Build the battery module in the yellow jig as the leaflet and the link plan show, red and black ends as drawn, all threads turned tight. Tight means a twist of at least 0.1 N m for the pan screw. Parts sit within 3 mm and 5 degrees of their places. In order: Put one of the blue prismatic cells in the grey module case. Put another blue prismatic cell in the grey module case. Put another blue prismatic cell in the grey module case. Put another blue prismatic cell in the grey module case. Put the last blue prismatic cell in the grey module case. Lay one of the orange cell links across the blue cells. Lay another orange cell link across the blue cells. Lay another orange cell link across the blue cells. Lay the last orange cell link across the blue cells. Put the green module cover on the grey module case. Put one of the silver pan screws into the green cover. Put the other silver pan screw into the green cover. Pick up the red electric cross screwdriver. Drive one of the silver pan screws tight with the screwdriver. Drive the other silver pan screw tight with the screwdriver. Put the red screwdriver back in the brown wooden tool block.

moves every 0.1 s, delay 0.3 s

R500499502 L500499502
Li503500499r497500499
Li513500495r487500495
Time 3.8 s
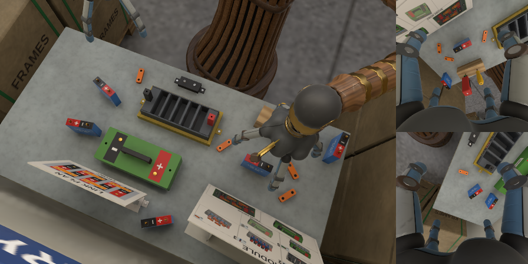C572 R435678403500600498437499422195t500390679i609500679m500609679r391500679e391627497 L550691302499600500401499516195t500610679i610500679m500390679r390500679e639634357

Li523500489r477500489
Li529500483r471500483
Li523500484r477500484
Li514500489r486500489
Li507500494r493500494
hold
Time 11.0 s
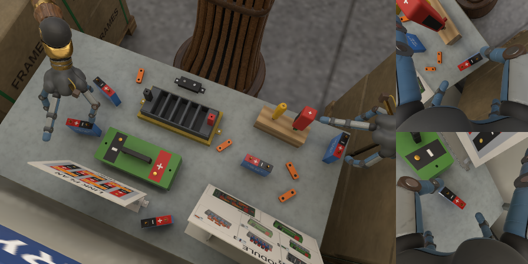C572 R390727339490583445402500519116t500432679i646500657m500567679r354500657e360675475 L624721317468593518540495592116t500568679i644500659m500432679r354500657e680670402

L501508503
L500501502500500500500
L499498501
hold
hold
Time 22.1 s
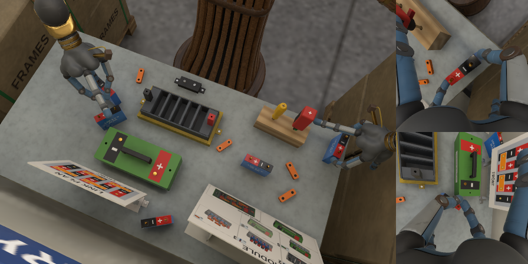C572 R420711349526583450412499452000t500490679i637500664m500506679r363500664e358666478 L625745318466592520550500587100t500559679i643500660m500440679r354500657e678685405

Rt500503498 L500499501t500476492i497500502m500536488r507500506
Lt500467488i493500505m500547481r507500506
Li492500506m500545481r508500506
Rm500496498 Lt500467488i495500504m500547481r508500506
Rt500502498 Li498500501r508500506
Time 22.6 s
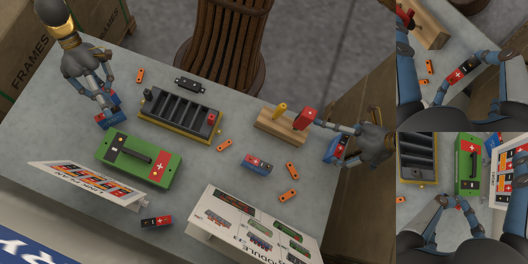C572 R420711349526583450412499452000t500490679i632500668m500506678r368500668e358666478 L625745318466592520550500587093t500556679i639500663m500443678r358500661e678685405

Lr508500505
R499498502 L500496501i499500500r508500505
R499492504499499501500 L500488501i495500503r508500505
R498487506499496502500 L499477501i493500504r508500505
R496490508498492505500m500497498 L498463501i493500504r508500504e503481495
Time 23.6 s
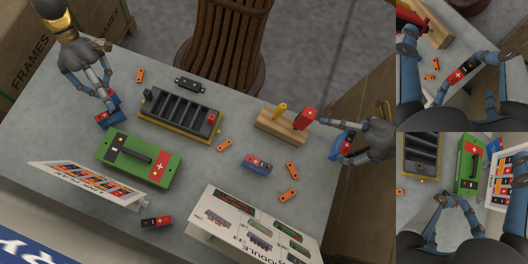C572 R419708352526583451420490440000t500490678i632500668m500506678r368500668e358664482 L624728318467592519550500587092t500555679i622500674m499443678r381500676e680675403

R497502505497485508500 L469457492e493458480
R497502506497485509500 L462463491500499500500e487471475
R497502506497485509500t500502499 L456472489500498500500i497500501e482482470
R498502506497485508500 L453482487500498501500e479489468
R498503506498484508500 L450492486e477497467
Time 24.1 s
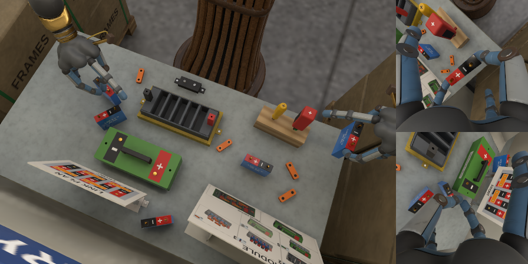C572 R417709354526585454442475422000t500490678i632500668m500506678r368500668e358663483 L614705314466592519548500588092t500555678i618500676m500443678r384500677e678659396

R497501505497484508500 L449497487500499501500e475498468
R498503505497485508500 L448503491500498500500e476501471
R498503506497485508500 L448504496e477502474
R498502506497484508500 L448504503499499501500e479502478
R498502506497484508500 L448505509499499501500e481502481
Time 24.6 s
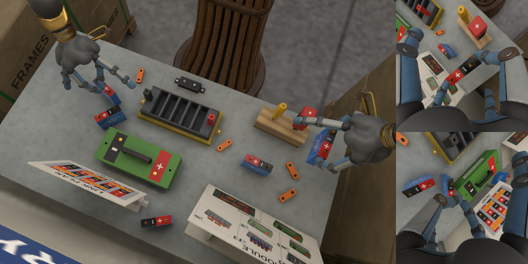C572 R416711357526586456473463411000t500490678i632500668m500506678r368500668e357662484 L587697306466592519546499589092t500555678i615500677m500443678r384500677e667653379

R498502506497484507500 L449505515499498501500
R498503506497484507500 L450505519e479513482
R498503506497484507500 L452505522500499501500e481513484
R498503505497484508500 L453505525500499501500e481508485
R498503505497484508500 L455505528500498500500e482503486
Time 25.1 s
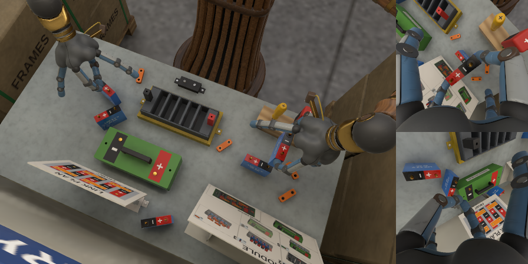C572 R415713360526588459511455411000t500490678i632500668m500506678r368500668e357662485 L555701308465592517543499590092t500555679i615500677m500443678r384500677e654656366

R498501505497484507500 L456503530e481501486
R499503506497484507500 L457505531500499501500e480503486
R498502505497484507500 L458504532e479500486
R498503505497484507500e500502498 L460505534500499501500e477502486
R498502505497484507500e500499499 L460504534e474502485
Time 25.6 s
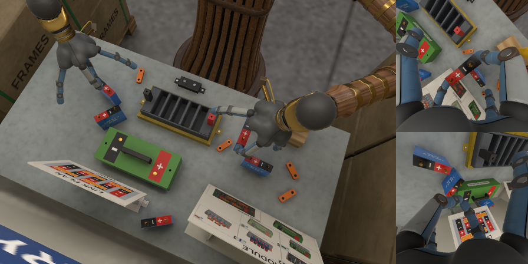C572 R414715362526589462541454421000t500490678i632500668m500506678r368500668e357662486 L531705320465592516540499591092t500555679i615500677m500443678r384500677e646657359

R499502505497484506500e500499498 L462504535500499501500e475501487
R499503505497484506500 L466504533e474500487
R499503505497484507500 L475503526e480500490
R499502505497484507500 L484501517
R500502505497484506500 L494499508
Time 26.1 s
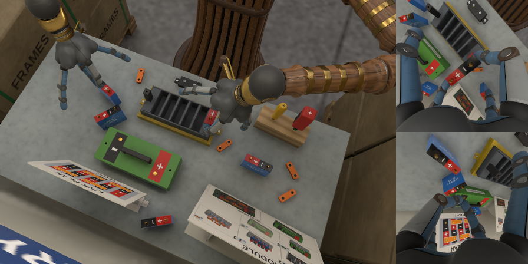C572 R413717364526590465569457442000t500490678i632500668m500506678r368500668e357662486 L508708338464592515538500592092t500555678i615500677m500443678r384500677e634657351

R500502505497483506500
R500503505497483506500 L502498501
R499503505497484506500e500499499
R499503505497484506500
R499502505497483506500
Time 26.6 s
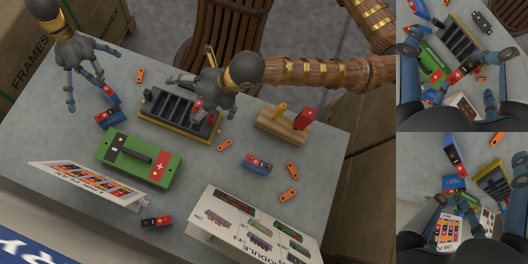C572 R412719366526591467588464470000t500490678i632500668m500506678r368500668e357663487 L499710346464592515538500592092t500555679i615500677m500443678r384500677e628656348

R499502504497483506500m500498498
R499502504497484506500
R500503505497484506500e500500498
R499503505497483506500e500499498
R499502505497483505500m500497499e500501499
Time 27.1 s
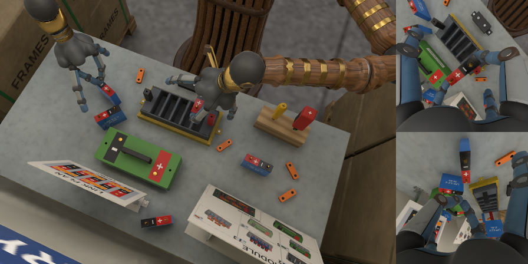C572 R410721369526592470596474503000t500490678i632500668m500506678r368500668e357663488 L499710346464592515538500592092t500555678i615500677m500443678r384500677e628657348

R499502505497483505500e500501499
R499503505497483505500
R499502505497484505500
R499502505497484505500
R499503505497483505500
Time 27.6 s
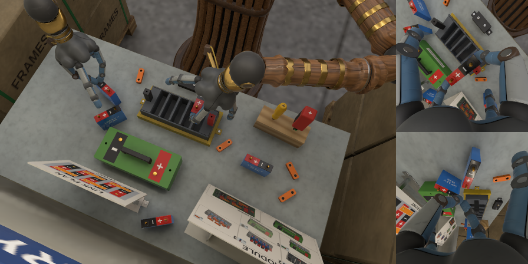C572 R409723371526593473592485536000t500490678i632500668m500507678r368500668e357663489 L499710346464592515538500592092t500555679i615500677m500443678r384500677e628657348

R499503505497484505500
R499503506497485504500e500500500
R498504507498488503500t500494500i504500497m500506500r496500497
R498504507499493502500t500483501i510500493m500519501r490500493
R499502505500497501500t500480501i512500491m500529502r488500491
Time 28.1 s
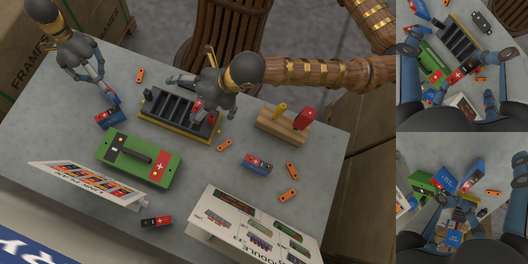C572 R408725373525594476576496564000t500490678i632500668m500506678r368500668e357665490 L499710346464592515538500592092t500555678i615500677m500443678r384500677e628657348

Rt500482500i510500492m500523501r490500492
Ri506500495r494500495
Rt500496500
Rm500501500
hold
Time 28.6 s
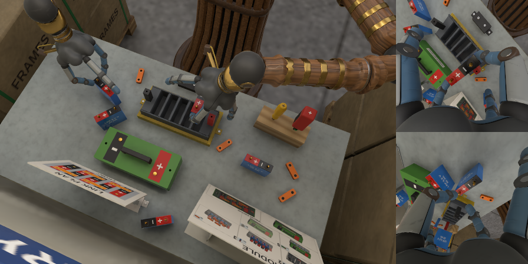C572 R407727376525594477568500574043t500468679i644500659m500531679r356500659e357665491 L499710346464592515538500592092t500555678i615500677m500443678r384500677e628657348

R502499501
Rt500501500m500499500 L502498500
hold
hold
L501498501
hold
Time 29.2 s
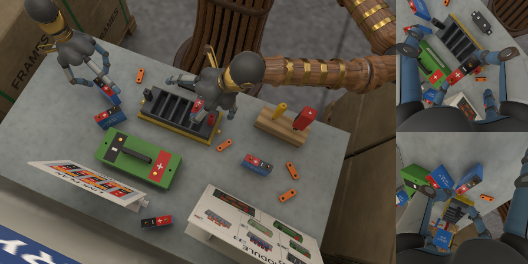C572 R407727376525594477568500573047t500466679i646500657m500533679r354500658e357665491 L499710346464592515538500592092t500555679i615500677m500443678r384500677e628657348

R501504501 L501505502
R501512500 L501515502
R501522500 L501526501
R502529501e502516498 L501534501e497519501
R501529501t500505500m500496500e502515499 L501531501e497515501
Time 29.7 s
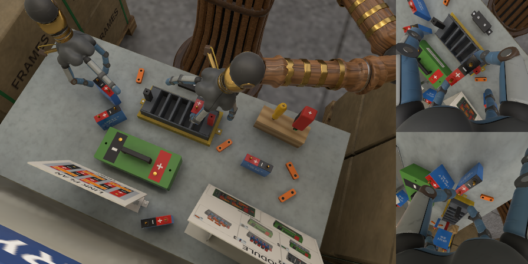C572 R408727376525594477568500574046t500467679i646500657m500533679r354500658e357666491 L499711346464592515538500592092t500555679i615500677m500443678r384500677e628657348

R501523501499500501500e502513500 L501522501
R501517501t500505500m500495500e502510498 L502516501
R501512501t500505500m500495500 L502514501
R500506501500500500500t500505500m500495500 L501515501
R501502501t500505500m500495500 L501519501
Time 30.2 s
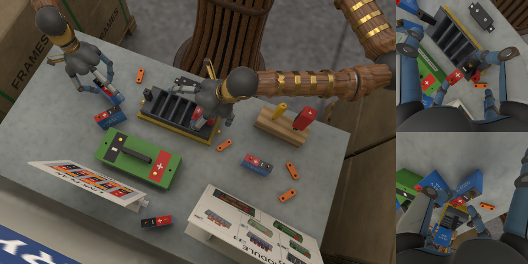C572 R408742376525594477568500574040t500471679i646500657m500530679r354500658e358674492 L499727346464592515539500592092t500555678i615500677m500443678r384500677e628666349

Rt500505500m500495500 L501520501
Rt500505500m500495500 L501518500t500469488m502544483
Rt500500499m500495500 L501513501t500485496m501523495
Rt500502499m500498499 Lt500501500m500500501
Rt500514492i497500503m500481489r504500504 Lm500499500
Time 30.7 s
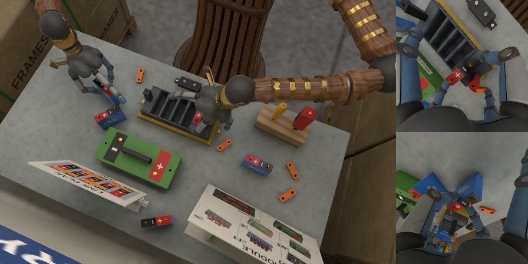C572 R408745376525594477568500574026t500478679i646500657m500524679r354500658e359676492 L499738346464592515538500592092t500555678i615500677m500443678r384500677e628673350

Rt500525485i493500506m500468477r507500506 L501500501500500499500t500502500m500499500
Rt500531479i493500506m500460469r508500506 L501500501t500501500m500499499
Rt500529480i492500506r508500506 Lt500503500m500498500
Rt500529481i492500506m500461471r508500506 Lt500507500i514500493m500494500r486500493
Ri492500506r508500505 L501499501i517500491r481500490
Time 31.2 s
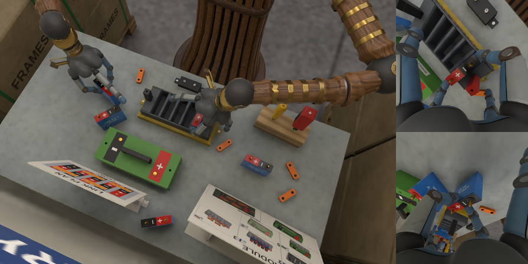C572 R408746376525594477568500574020t500480678i642500661m500520678r359500662e359676492 L499742346464592515538500592098t500558679i615500677m500440679r384500677e628675350

Ri492500505r508500505 Lt500504500i517500490m500497500r483500490
Ri492500505r508500505 Li516500489r488500491
Ri492500505r508500505 Li514500489r491500493
Ri492500505r509500505 Li511500491r489500491
Ri493500504r508500504
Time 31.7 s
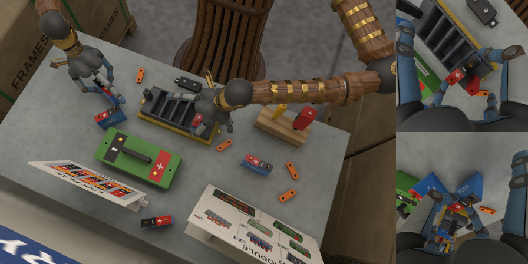C572 R408746376525594477568500574020t500481678i632500669m500520678r370500669e359676492 L499742346465592515538500592110t500564679i630500669m500435679r368500669e628675350

Lr495500495
Rt500528481r505500502 Li502500499
hold
Lr499500499
R500498501i498500500
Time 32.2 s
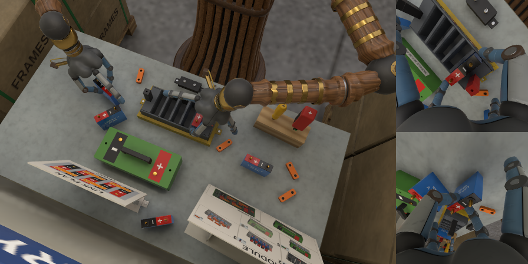C572 R408746376525594477568500574020t500481678i621500675m500520678r381500676e359676492 L499742346465592515538500592110t500565679i645500658m500435679r356500659e628675350

hold
Ri498500501
Ri497500501
hold
R501495501 L501497501
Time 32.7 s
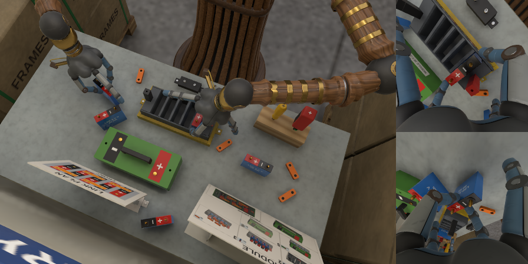C572 R408746376525594477568500574020t500481678i618500676m500520678r384500677e359676492 L499742346465592515538500592110t500565679i646500657m500435679r354500657e628675350

R501487501 L501489501e499492498
R502476501500501500500 L503480499500499500500t500503500m500497500e501487498
R505464500500504500500 L509473493501496498500e503483498
R510454498500509500500 L516472487503493496500e505481499
R517453496500514500500 L518479485504489494500e503483499
R523457495500517500500 L518489484505486493500e502484499
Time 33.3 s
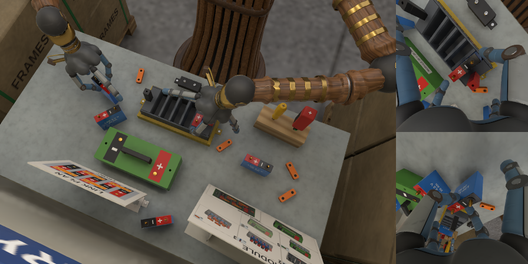C572 R408737376525594476570500572020t500481678i615500677m501520678r384500677e358671492 L501734345465593515536499593113t500567679i646500657m500433679r354500657e629669350

R528464493500518500500m498461470 L518494484505485493500
R532468491500518500500 L518494485505485492500
R537473490500518500500 L518495484505485492500
R539477489500518500500e506478461 L518495484504485492500e498496499
R542481489500518499500e508479457 L518495485503485492500e498486498
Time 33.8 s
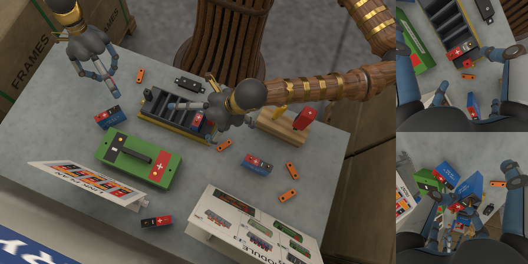C572 R421715372515594470589500546020t500481678i615500677m501520678r384500677e357657483 L511727336473595516509487599115t500567679i646500657m500432679r354500657e631660350

R543483489499518499500e513481452 L518495485503485492500e499481497
R543486489499518500500e516482449 L518495485503485492500e497485499
R543489488500518500500e520483446 L518495485503485492500e497488499
R544491488500518499500e524486445 L517495485503485492500e495488499
R544493488500518499500e529487445 L517495485502485492500e496488498
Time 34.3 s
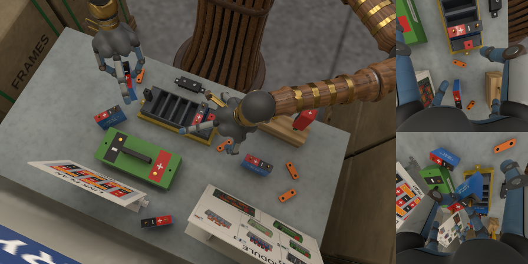C572 R441706366505594466599500515020t500481678i615500677m500520678r384500677e361647464 L520725328482597516481480596115t500567679i646500657m500432679r354500657e632655350

R544495488500518500500e533488445 L517495485501485492500e496488498
R544497488499518500500e537490446 L518495485501484492500e495488499
R544501489499517500500e538495450 L517495485501484492500
R540507490500514500500e538502455 L517495486501485492500
R526513494500509500500e526505471 L517495486500485492500
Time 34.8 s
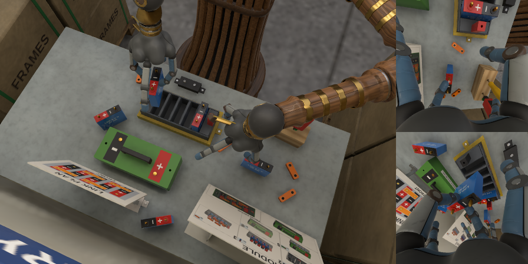C572 R465704359493594467598500480020t500481678i615500677m500520678r384500677e376638434 L530723319492598517450481585115t500567679i646500657m500432679r354500657e631647350

R512514498499504500500 L516495485500485492500
R503508501 L515496486500485491500
L515498486499485491500
L517502485499485492500
L518505485499487493500e493498497
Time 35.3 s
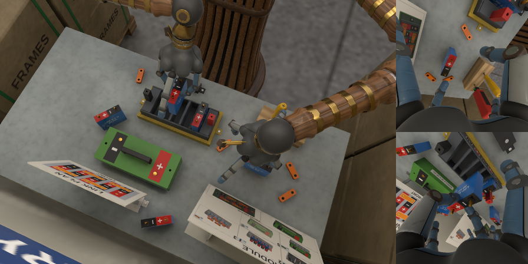C572 R480710354486594468592501461020t500481678i615500677m500520678r384500677e393638415 L541721310501598519425488565115t500567679i646500657m500432679r354500657e630641350

R501498501 L513511489499491495500e493500497
L507513494499495497500
L503508499
hold
hold
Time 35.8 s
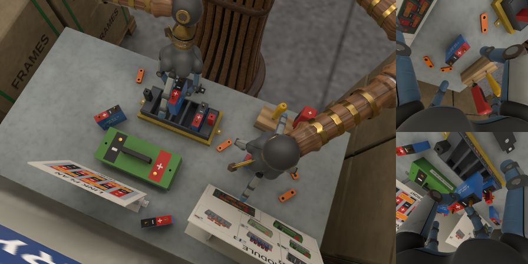C572 R480710354487594468592500462020t500481678i615500677m500520678r384500677e393639415 L550725302509598519411499545115t500567679i646500657m500432679r354500657e627639349

hold
hold
hold
R499499502500501500500 L498499501
hold
R499498502
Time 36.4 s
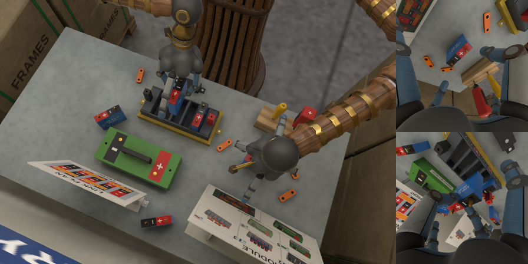C572 R480710354487594468592500462020t500481678i615500677m500520678r384500677e393639415 L550726302509598519411500545115t500567679i646500657m500432679r354500657e627639349

hold
hold
R499509502 L499507502
R499521501 L499516502
R500530501 L500525501
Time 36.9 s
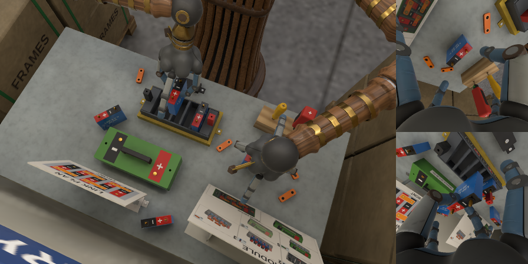C572 R480711354486594468592500461020t500481678i615500677m500520678r384500677e393639415 L550727302509598519411500545115t500567679i646500657m500432679r354500657e627640349

R500533501e499519498 L500530501t500497500m500503500
R500528502e499515499 L500528502499500500500t500495500m500505500
R500519502e498513500 L500520502
R500514503499500499500e500513500 L500513502t500495500m500505500
R499514503e499511499 L499510502t500495500m500505500
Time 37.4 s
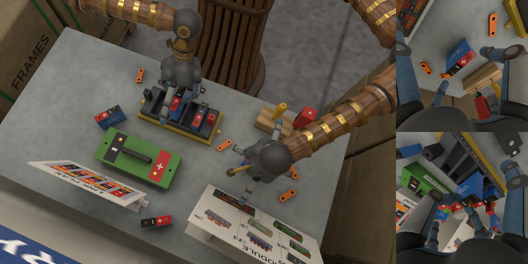C572 R480725354486594469592500461020t500481678i615500677m500520678r384500677e393647414 L550739302509598519411500545113t500566679i646500657m500433679r354500657e627646348

R499517502e501510499 L499505502t500495500m500505500
R500521502 Lt500495500m500505500
R500519501 Lt500495500m500500499
R499516501t500522487m499469479 Lt500495500m500499500
R499509502t500508496m499488494 Lt500489497i498500502m500517496r502500502
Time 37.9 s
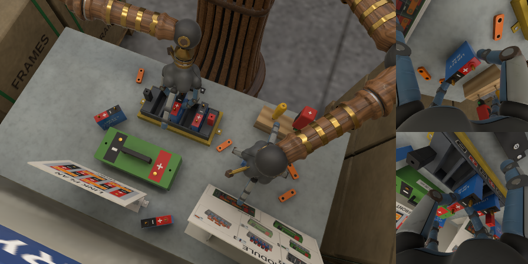C572 R480738354487594468592499461020t500481678i615500677m500520678r384500677e393655413 L550746302509598518411500545098t500558679i646500657m500440679r354500657e626650348

Rt500499500m500501500 Lt500478493i495500505m500536489r504500504
Rt500499500m500501500 Lt500469487i491500508m500549480r507500506
R500500502t500498500m500501500 Lt500469488i491500507m500547481r508500506
Rt500498499m500501499 Lt500468488i492500506m500548481r508500506
Rt500494499i506500497m500505499r494500497 Li492500506r508500506
